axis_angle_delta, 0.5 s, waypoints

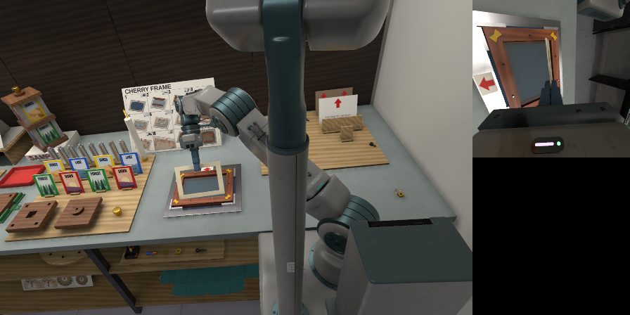R 400 426 114, -57 -6 -82, -82 -3 57, 1. Base. Camera -361 178 768, 77 10 -63, 3 -99 -13

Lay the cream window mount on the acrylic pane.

position: -0.6 -0.5 -0.8; rotation: 0.80 0.07 -0.60 2.5; gripper: 0.0
